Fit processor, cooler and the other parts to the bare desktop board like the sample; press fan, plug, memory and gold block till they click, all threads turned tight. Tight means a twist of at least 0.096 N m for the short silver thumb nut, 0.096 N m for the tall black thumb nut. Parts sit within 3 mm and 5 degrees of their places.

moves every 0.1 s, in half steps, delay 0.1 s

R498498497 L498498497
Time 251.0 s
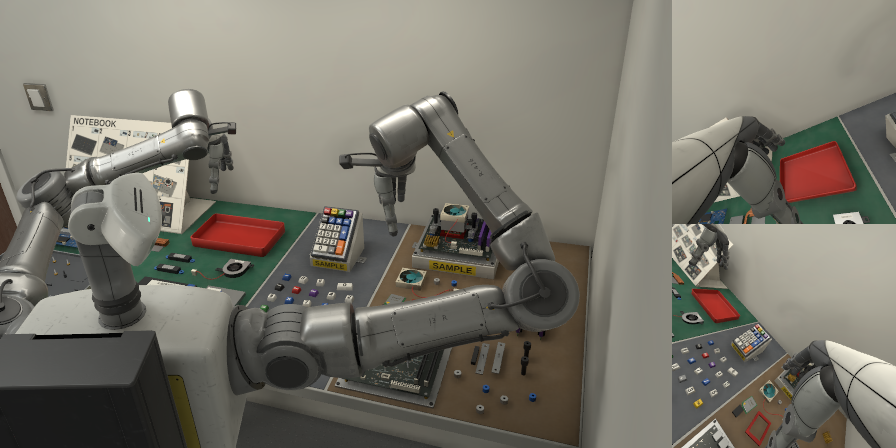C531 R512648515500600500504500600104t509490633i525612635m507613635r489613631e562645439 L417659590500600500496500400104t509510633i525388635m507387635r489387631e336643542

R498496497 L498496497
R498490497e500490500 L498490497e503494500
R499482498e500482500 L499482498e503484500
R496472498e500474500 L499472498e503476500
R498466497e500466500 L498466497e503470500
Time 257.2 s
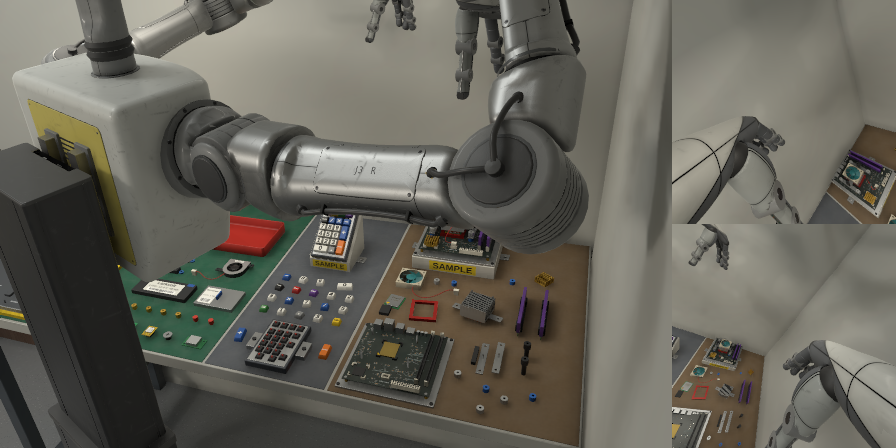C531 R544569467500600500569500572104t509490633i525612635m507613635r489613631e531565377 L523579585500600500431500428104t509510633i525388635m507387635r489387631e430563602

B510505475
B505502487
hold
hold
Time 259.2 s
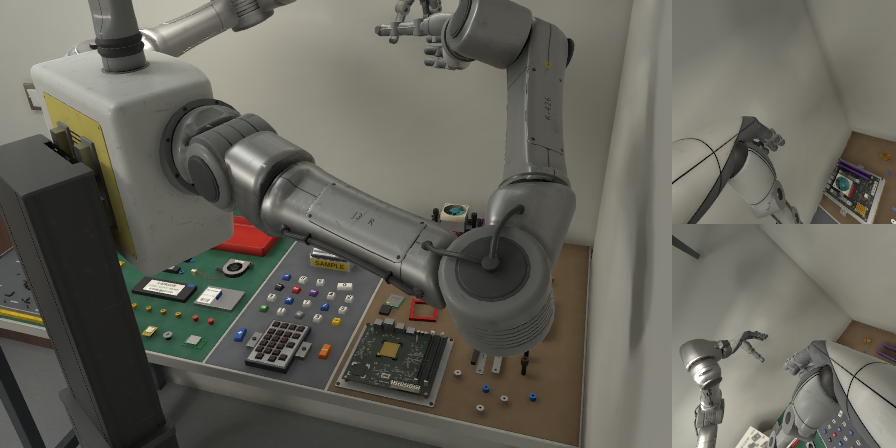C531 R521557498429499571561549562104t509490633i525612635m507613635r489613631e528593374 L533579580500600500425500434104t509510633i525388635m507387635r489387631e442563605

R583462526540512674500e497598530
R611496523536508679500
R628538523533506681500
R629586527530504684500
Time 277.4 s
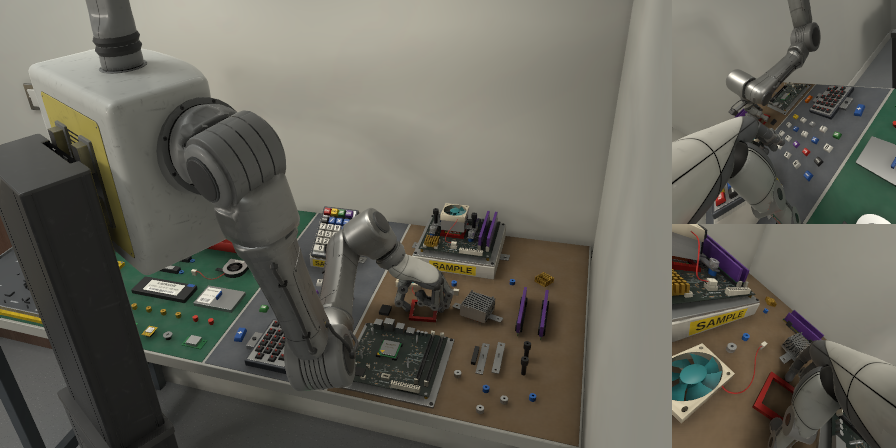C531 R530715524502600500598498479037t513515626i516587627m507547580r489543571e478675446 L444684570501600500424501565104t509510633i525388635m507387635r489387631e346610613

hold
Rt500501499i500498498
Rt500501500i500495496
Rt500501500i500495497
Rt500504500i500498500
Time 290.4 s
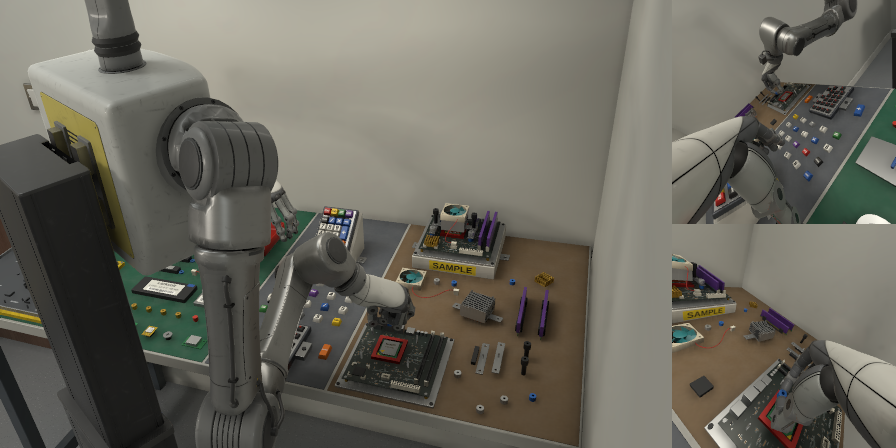C531 R508701497504598517599497490000t518539622i519562623m507549568r489546560e449674411 L444684570501600500424501565104t509510633i525388635m507387635r489387631e346611613

R473512520e516502508
R491512504e508500501
R500508497t500504499i501496499
R500504497t499502499i500498499m500500502r500500502
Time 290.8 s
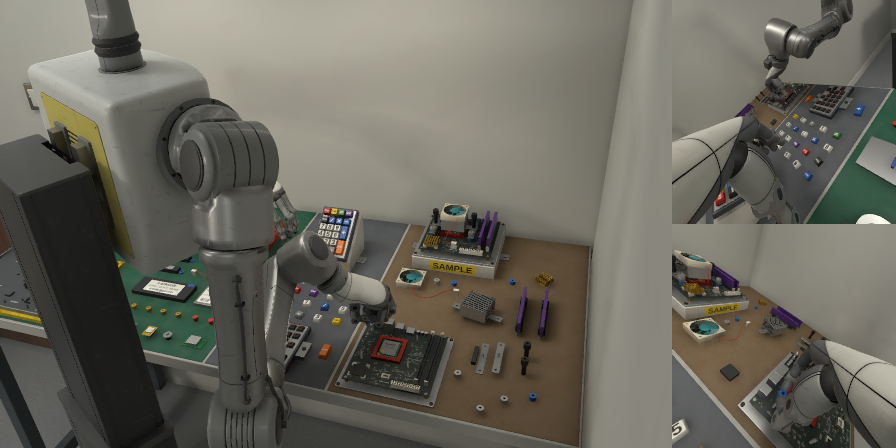C531 R501704502504598517600498490000t518539622i519562623m507549568r489546560e452674413 L444684570501600500424501565104t509510633i525388635m507387635r489387631e346611613

Rt499502499m500499503r500499503
Rt499502499m500499504r500499503
R500500497t499503499r500499503
hold
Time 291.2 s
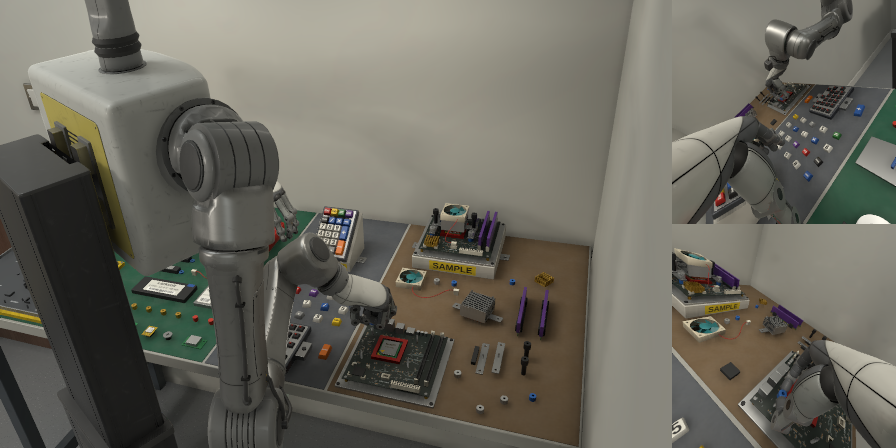C531 R501705502504598517600498491000t518539622i519563623m507548571r489545563e452674412 L444684570501600500424501565104t509510633i525388635m507387635r489387631e346611613

hold
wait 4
R502500496t499503499m500500501
Rt499503499
Rt499503499
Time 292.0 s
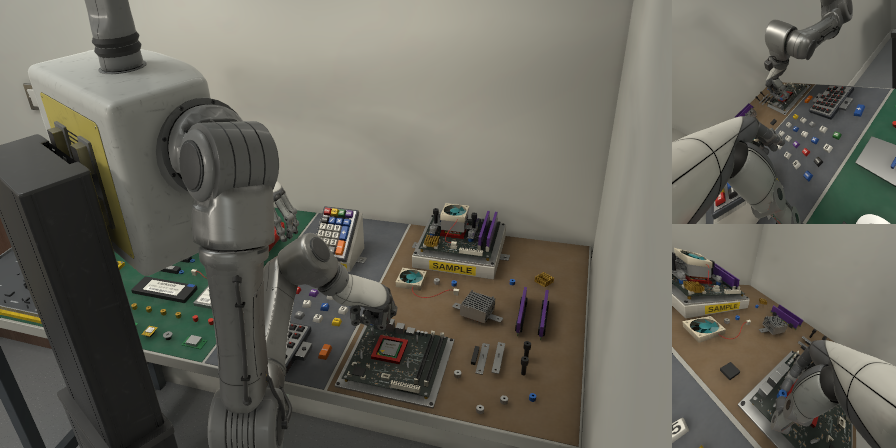C531 R501705502503598517600498491000t518539622i519563623m507547572r489545565e452674412 L444684570501600500424501565104t509510633i525388635m507387635r489387631e346611613

Rt499503499
R499498498t499503499
Rt499503499
Rt499503499
Rt499503499
Rt499503499
Rt499503499
R498502497t499503499
R495504496t499503499
R495510496502500499500t499503499
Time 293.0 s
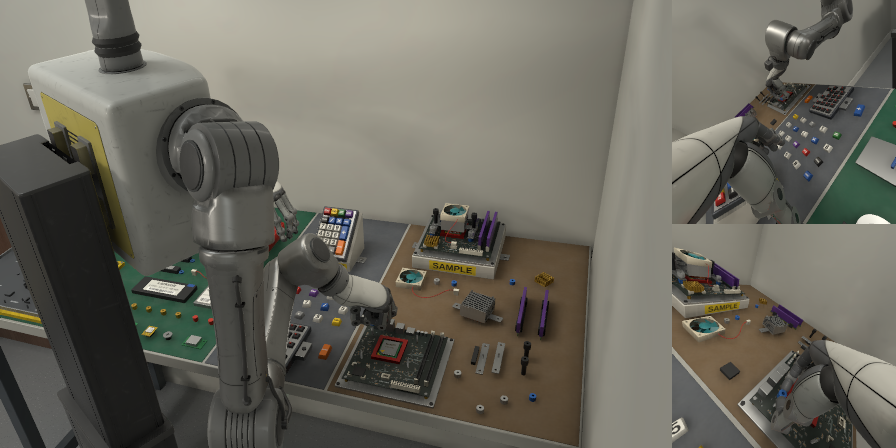C531 R501705502503598517600498491000t518539622i519563623m507547573r489545565e452674412 L444684570501600500424501565104t509510633i525388635m507387635r489387631e346611613

R498514497t499503499
R500518497t499503499
R500518497t499503499
R500518497t499503499
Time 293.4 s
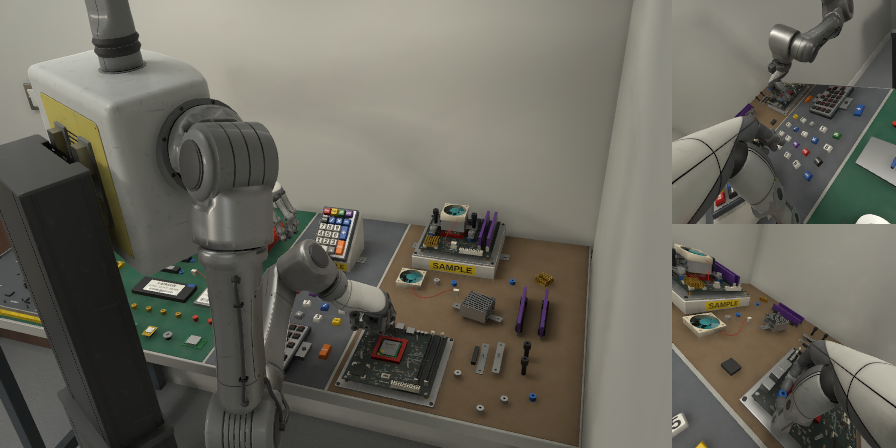C531 R501709502504598518600498491000t518539622i519563623m507547573r489545565e451674411 L443684570501600500424501565104t509510633i525388635m507387635r489387631e346611613

R500516497t499503499
R500512497t499503499
Rt499503499
Rt499503499
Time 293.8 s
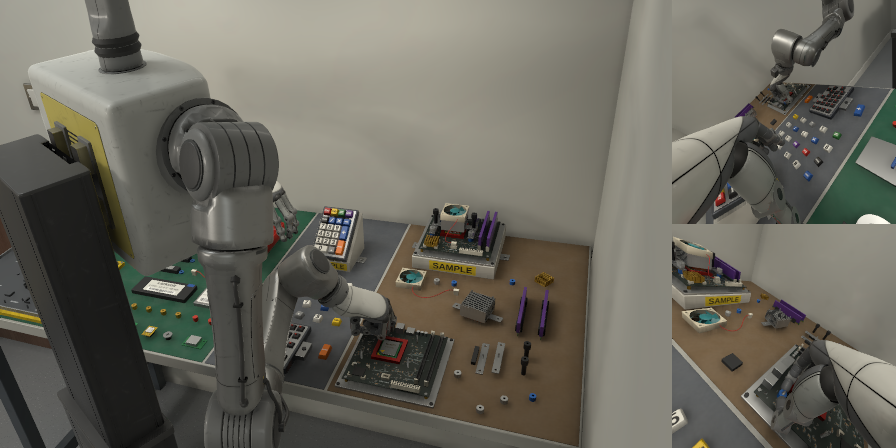C531 R501712502504598518600498491000t518539622i519563623m507547573r489545565e451674411 L444684570501600500424501565104t509510633i525388635m507387635r489387631e346611613

R499500498t499503499
Rt499503499
Rt499503499
Rt499503499
Rt499503499
Rt499502499
Rt499501500i500499500
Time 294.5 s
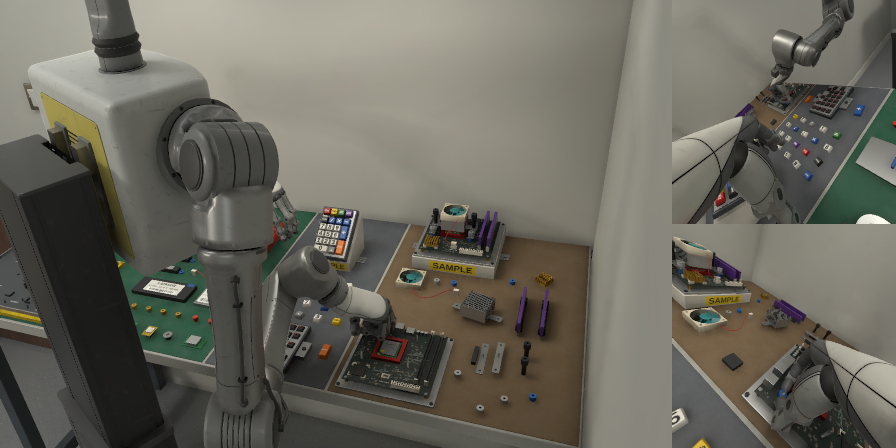C531 R501712502504598518600498491000t518539622i519563623m507547573r489545565e451674411 L444684570501600500424501565104t509510633i525388635m507387635r489387631e346611613

Rt500499500i500501500
hold
Rt500499500i500501500
Rt500499500i500501500
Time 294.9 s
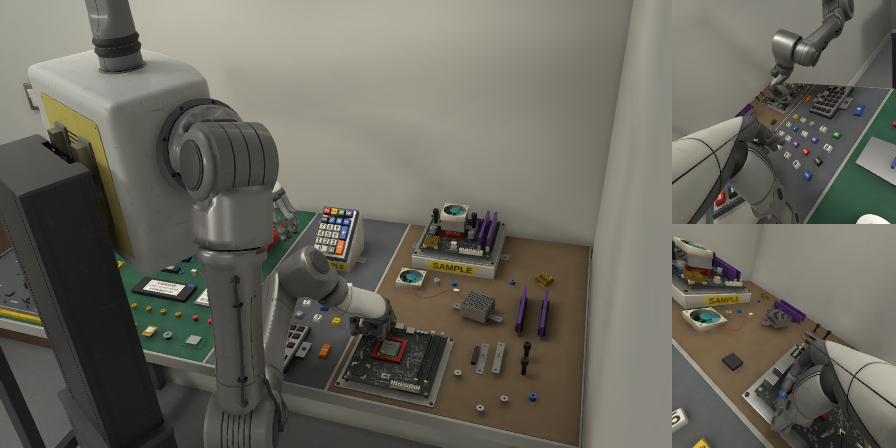C531 R501712502504598518600498491002t518537622i519564624m507548573r489545565e451674411 L444684570501600500424501565104t509510633i525388635m507387635r489387631e346611613

Rt500498500i500502500
Rm500500501r500500501
Rt500498500i500502500m500500504r500499503
Rm500499505r500499505
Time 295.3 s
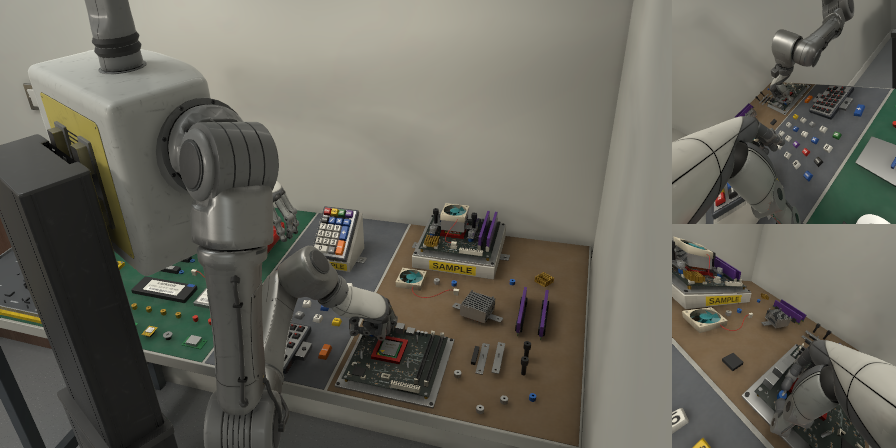C531 R501712502504598518600498491005t517536622i519566624m507547574r489545565e451674411 L444684570501600500424501565104t509510633i525388635m507387635r489387631e346611613

R499496496t500498500m499500505
R499476496t499497500i499502500r500500503e507500502
R504454499e511504512
R528446522498496501500t500499500m500500501e533510538
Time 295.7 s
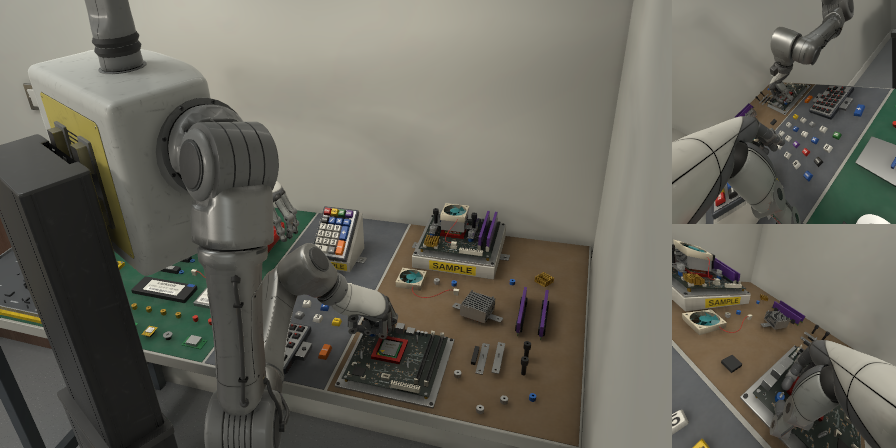C531 R501709502504598518600498491009t517533622i518568624m506547579r489544570e451674411 L444684570501600500424501565104t509510633i525388635m507387635r489387631e346611613

R555452549494490502500e561516567
R583468573490484500500e588514587
R598486587490480500500e600508593
R603496591490478500500e604498592
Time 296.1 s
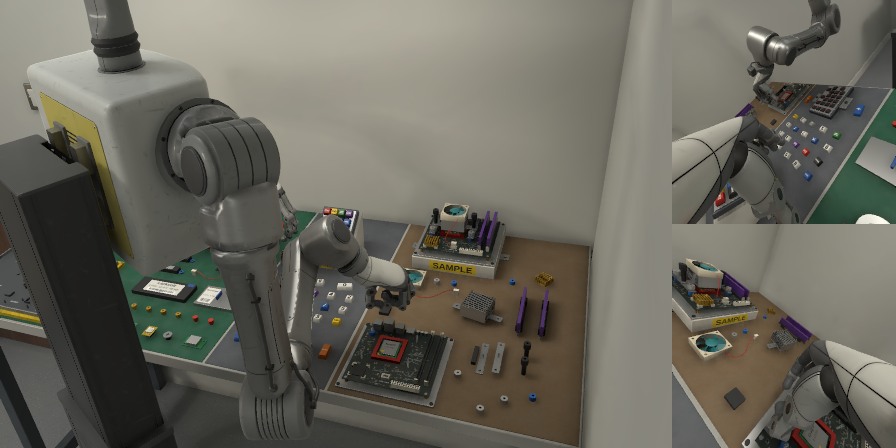C531 R516701516502599512600498501010t517532622i518569624m507547580r489544571e468676427 L444684570501600500424501565104t509510633i525388635m507387635r489387631e346611613

R603498591490478500500e604488588
R603498591490480497500e601478585
R602500589490480497500e596470584
R592514579492482496500e580468573
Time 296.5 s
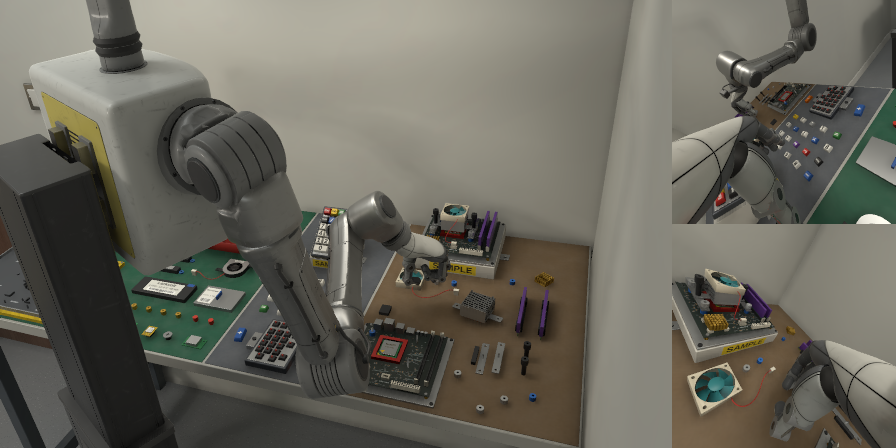C531 R534701532501600505599498514010t517532622i518569624m507547580r489544571e483674441 L444684570501600500424500565104t509510633i525388635m507387635r489387631e346611613

R580528566493484498500e562470559
R559540546496488498500e542478541
R540540531499492498500
R518532514
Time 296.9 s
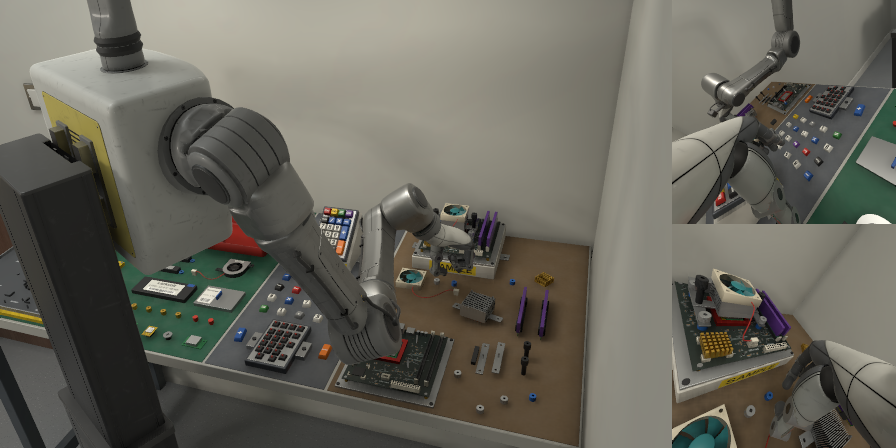C531 R549707545501600500597499524009t517533622i518569624m507547580r489544571e497668454 L444684570501600500424501565104t509510633i525388635m507387635r489387631e345610613

R505520504
R499510498
R499506496
hold
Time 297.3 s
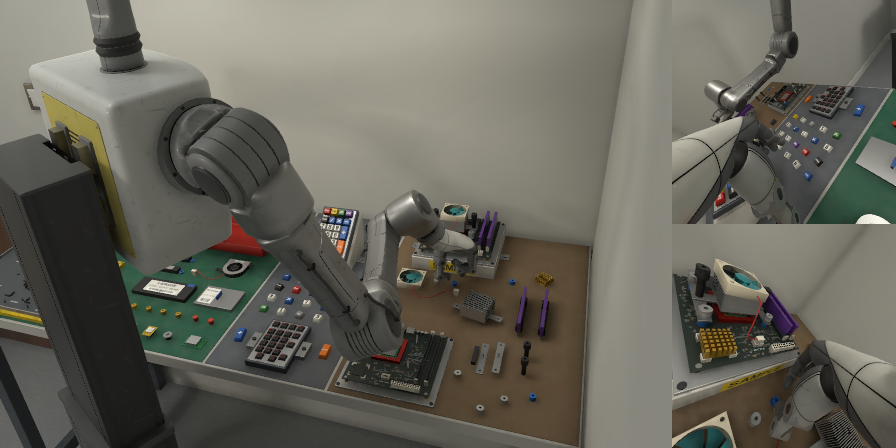C531 R550711546502600500597498525009t517533622i518569624m507547580r489544571e497668455 L443684570501600500424501565104t509510633i525388635m507387635r489387631e345610613

hold
hold
R500506497
R500514497502498499500
R499518498
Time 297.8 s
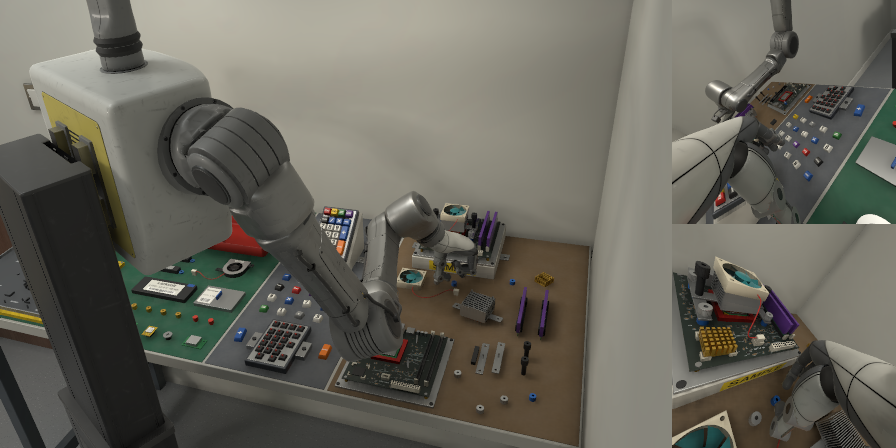C531 R550712546502600500597498525009t517533622i518569624m507547580r489544571e497668455 L444684570501600500424501565104t509510633i525388635m507387635r489387631e345610613

R500518497
R499516498500500500500
R498512497t500501500i500498500
Rt501504500i501495500
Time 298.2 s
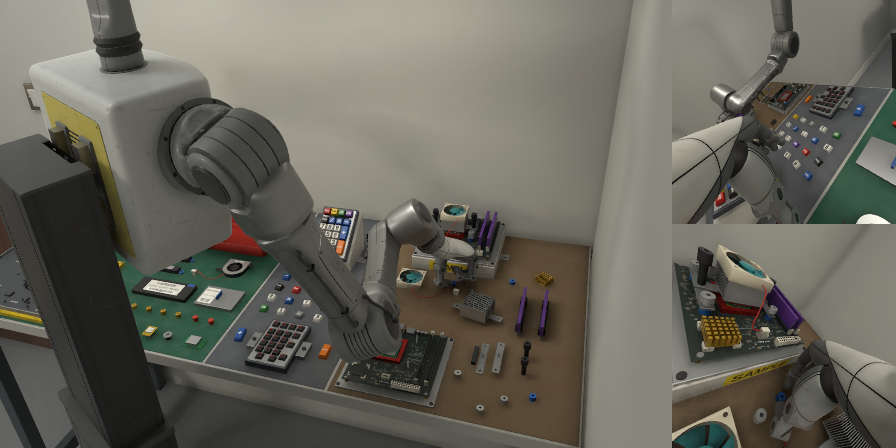C531 R551716546502600501597497525009t517533622i518569624m507547580r489544571e497668455 L444684570501600500424501565104t509510633i525388635m507387635r489387631e345610613

hold
Rt501504500i501495500
R500502497t500504500i500495500
Rt501504500i500495500
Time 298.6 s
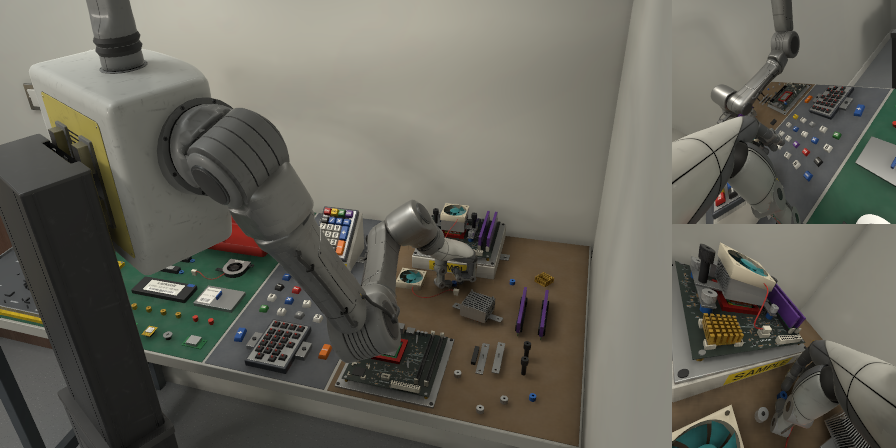C531 R550716546503600501597497525004t517536622i519566624m507547580r489544571e496668455 L444684570501600500424501565104t509510633i525388635m507387635r489387631e345610613

Rt501504500i501494500
Rt500501500i500497499
Rt500504498i501495497m500500498r500500498
Rt500506498i501493496m500500496r500500497
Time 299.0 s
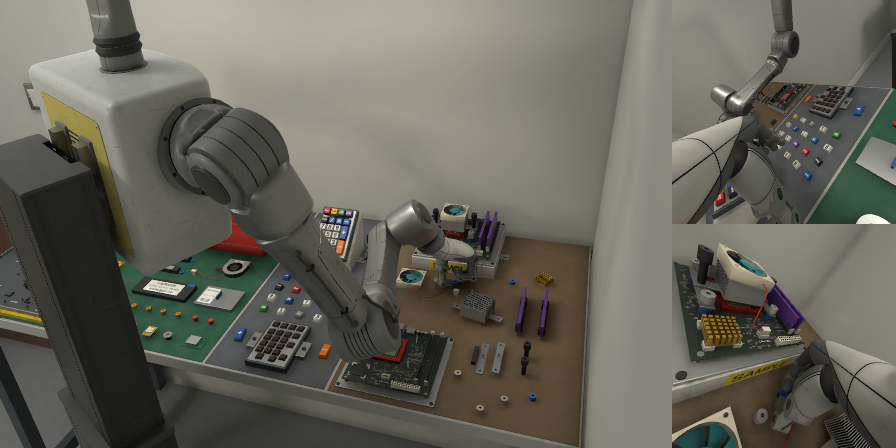C531 R551716546503600501597497525000t518539623i519564625m507547580r489544571e497668455 L444684570501600500424501565104t509510633i525388635m507387635r489387631e345610613

R496500495t500506498r500500497
R495486489t500506498m500500497r500500497
R490470480t500506498m500500497r500500497
R482452461500502500500t500506498m500500497r500500497
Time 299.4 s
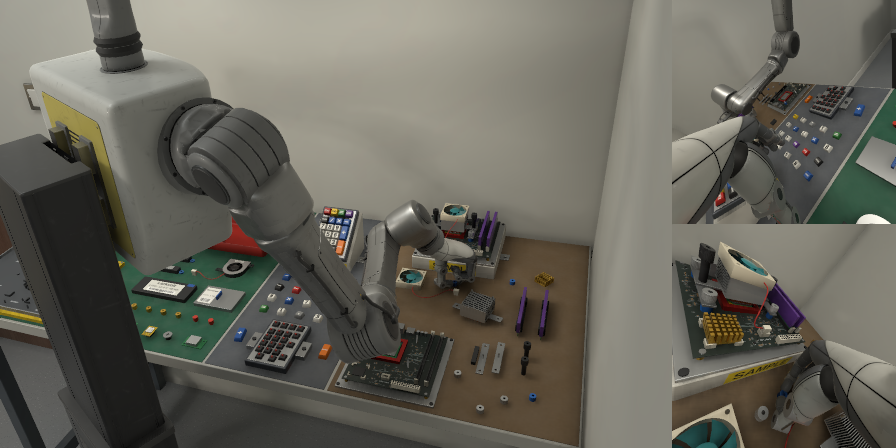C531 R550716546503600501597497525000t518539622i519562623m507547576r489544567e496668454 L444684570501600500424501565104t509510633i525388635m507387635r489387631e345611613

R470440442500504500500t500506498m500500497r500501497e493508453
R460436421500504500500t500506498m500500497r500501497
R452440404500504500500
R446458391498506501500t500506498m500500497r500501498
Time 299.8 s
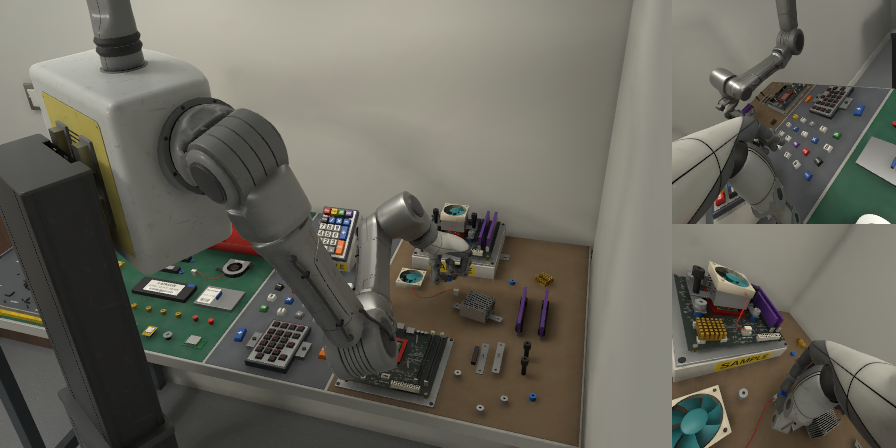C531 R543703533503600501597497523000t518539622i519562623m507547571r489545563e492671440 L444684570501600500424501565104t509510633i525388635m507387635r489387631e345610613

R442478386498506501500e456512409
R446496391498506501500e455506407
R450508400498506501500t500506498m500501499r500501499e454500413
R455514411
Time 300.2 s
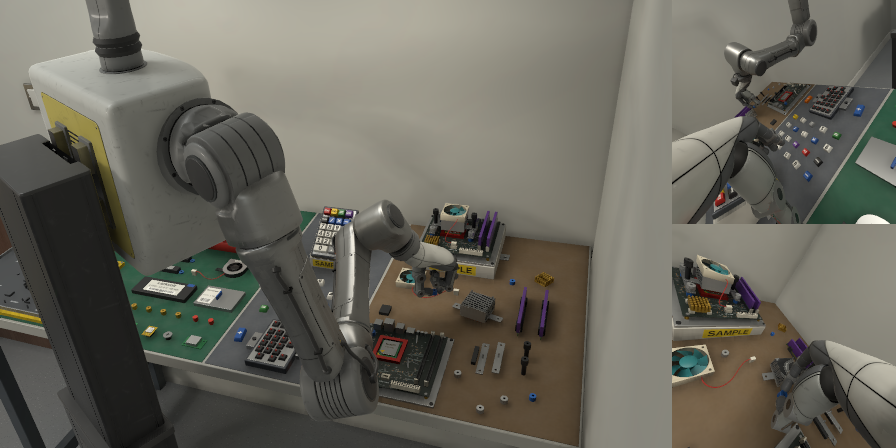C531 R532699511503600501598497520000t518539622i519562623m507547569r489546561e482673421 L443684570501600500424501565104t509510633i525388635m507387635r489387631e345610613

R458516419498504501500
R465516431
R474514447498504501500
R485512469
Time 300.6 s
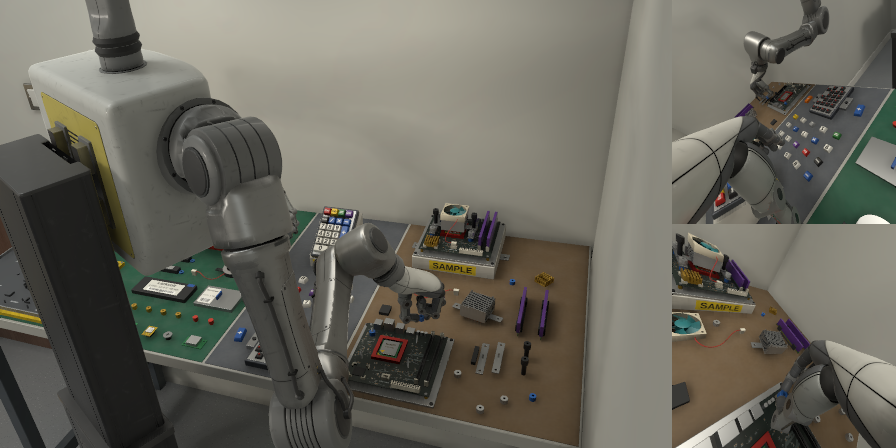C531 R525702498502600501598498517000t518539622i519562623m507548568r489547560e474672410 L444684570501600500424501565104t509510633i525388635m507387635r489387631e346610613

R493510488
R500508497
R502504499
hold
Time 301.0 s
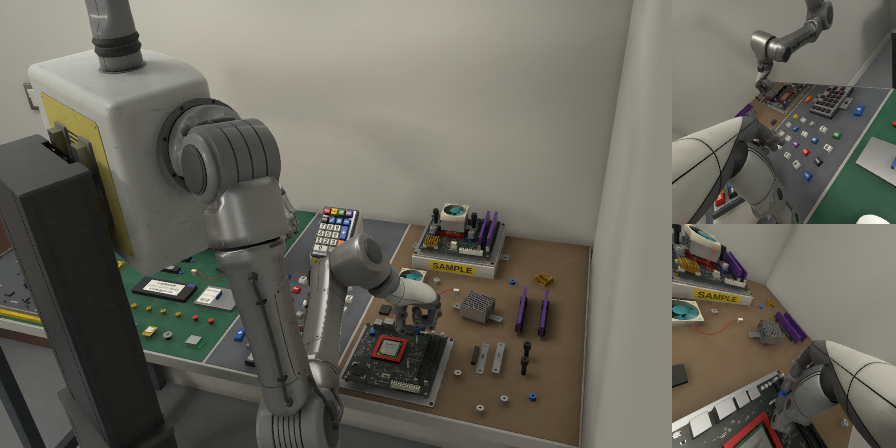C531 R523704494502600500599498516000t518539622i519562623m507548568r489547560e472671406 L444684570500600500424501565104t509510633i525388635m507387635r489387631e346611613

R499500498
hold
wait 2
R496502498500500497500t500507498i501494498
R494504499
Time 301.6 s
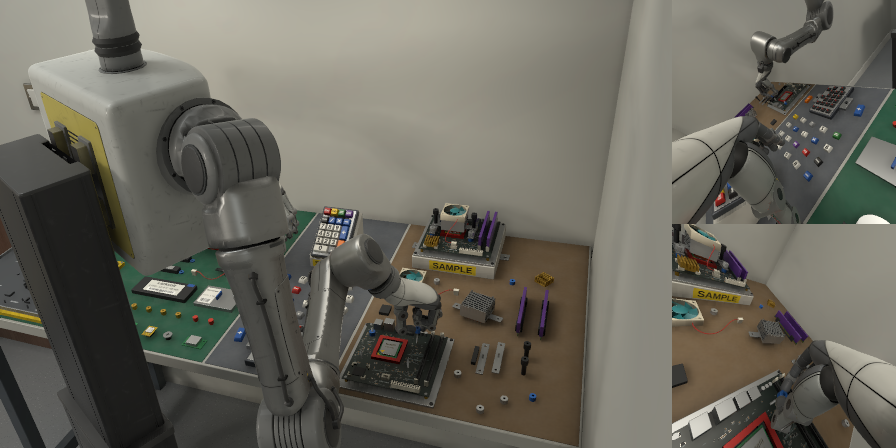C531 R523705494502600500599498516000t518539622i519562623m507548568r489547560e472671407 L444684570501600500424501565104t509510633i525388635m507387635r489387631e346610613

R496510498e502498496
R499514498e504498495
R500518497e502498496
R500518497t500506498
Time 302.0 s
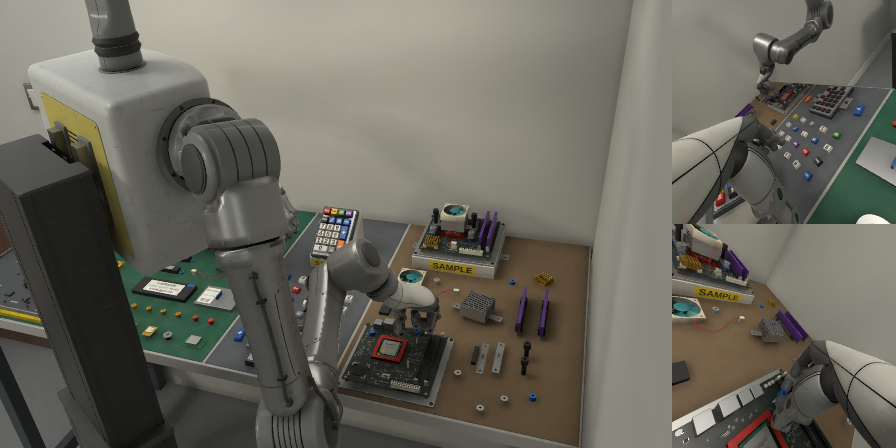C531 R523707494503600500599497516000t518540622i519563624m507548568r489547560e472671406 L444684570501600500424501565104t509510633i525388635m507387635r489387631e346610613

R499516498
R499514498
R499510498
Rt500506498
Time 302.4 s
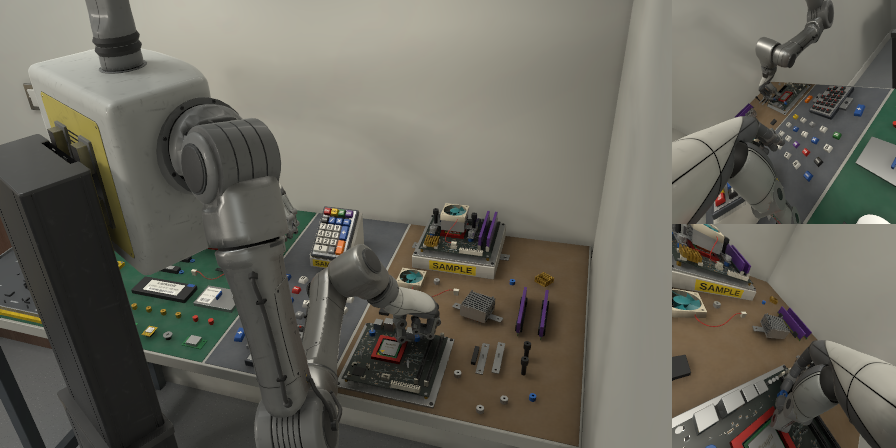C531 R523710494503600500599497516000t518540622i519563624m507548568r489547560e471671405 L444684570501600500424500565104t509510633i525388635m507387635r489387631e346610613

R499502498t500506498
Rt500506498
Rt500506498
Rt500506498
Rt500506498
Rt500506498
Rt500504498i501495498
Rt500501499i500498499
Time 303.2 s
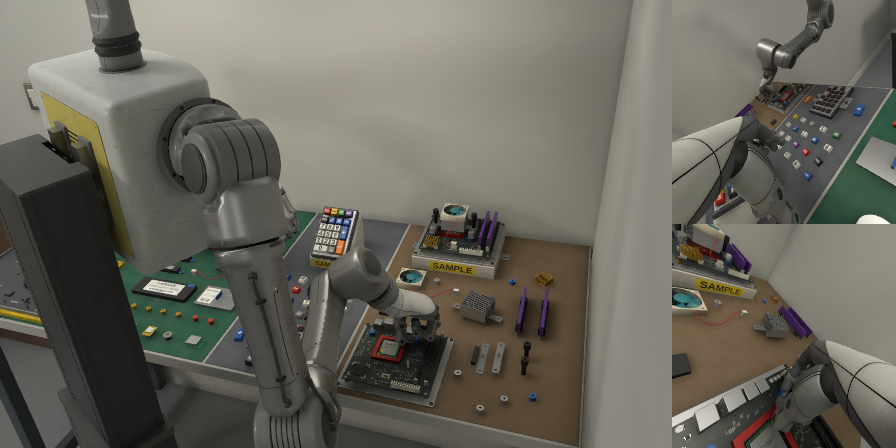C531 R523711494503600500599497516000t518540622i519563624m507548568r489547560e471671405 L444684570501600500424500565104t509510633i525388635m507387635r489387631e346610613

Rt500499500i500501500
hold
Ri500501500
Rt500498500
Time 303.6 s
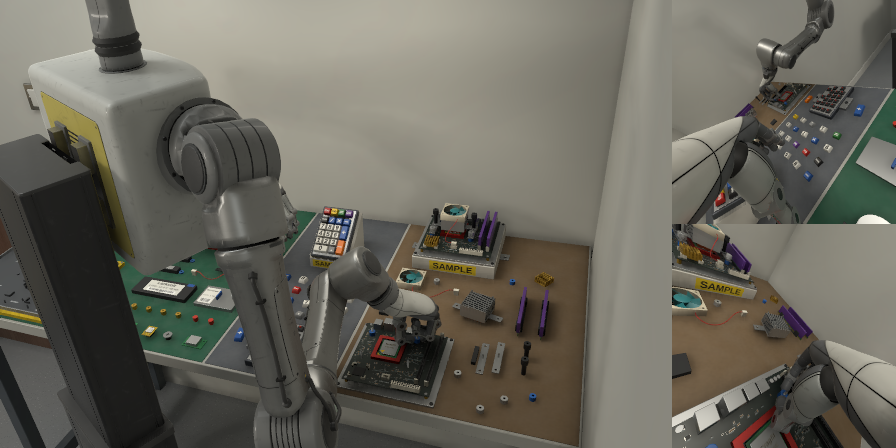C531 R523711494503600500599497516001t518539621i519565624m507548568r489547560e471671405 L444684570501600500424501565104t509510633i525388635m507387635r489387631e346610613

Rt499496500i499503499
Rt499495500
Rt499495501i500502500
hold
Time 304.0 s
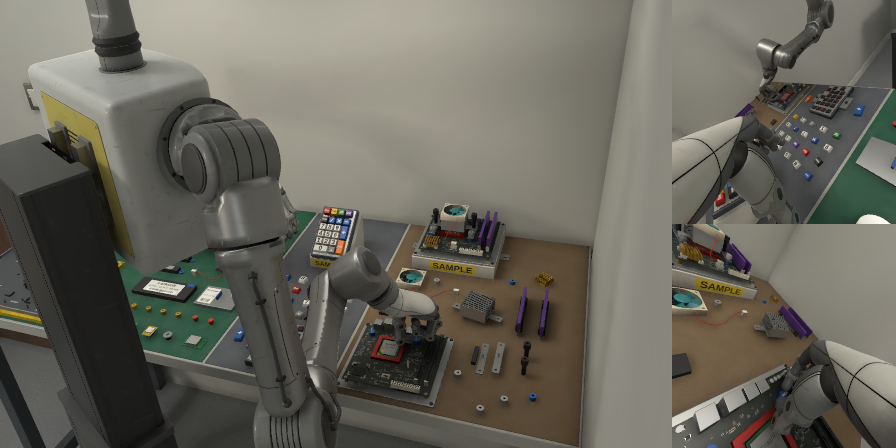C531 R523711494503600500599497516004t518537621i518567623m507548568r489547560e471671405 L444684570501600500424501565104t509510633i525388635m507387635r489387631e346610613

R500496497t499494501i500502500m500500502r500499502
R502476493502498499500t499493502i500501500m500499506r500498505
R514458485502492499500t499492502m500498508r500497507
R549464459500476500500t500497501m500499508r500498507e554466441
